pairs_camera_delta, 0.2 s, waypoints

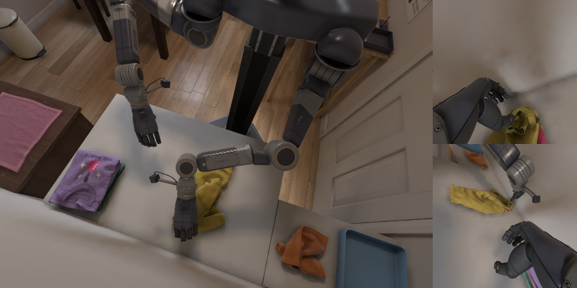R -237 -37 775, -7 41 91, 31 88 -37, 50, tips 15 14 124, 21 79 125, 4 79 125, -13 80 122, -28 81 109. L -119 290 695, -7 68 73, -1 -73 69, 36, tips 15 -21 125, 21 -72 126, 4 -72 125, -13 -73 122, -28 -75 109. Base. Camera 1615, 7 -41 -91

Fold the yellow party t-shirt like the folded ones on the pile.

R: position x=+0 y=+0 z=+0 grip=+1 thumb thumb_x=+0 thumb_y=+0 thumb_z=+0 index index_x=+0 index_y=-1 index_z=+0 middle middle_x=+0 middle_y=-1 middle_z=+0 ring ring_x=+0 ring_y=-1 ring_z=+0 little little_x=+0 little_y=-1 little_z=+0 | L: position x=+47 y=-11 z=-25 rotation rx=+3.2 ry=+7.7 rz=+14.0 grip=+5 thumb thumb_x=+1 thumb_y=+3 thumb_z=+0 index index_x=+0 index_y=-2 index_z=+0 middle middle_x=+0 middle_y=-2 middle_z=+0 ring ring_x=+0 ring_y=-2 ring_z=+0 little little_x=+0 little_y=-2 little_z=+0 | base forward=+0 left=+1 turn_left=+0.0
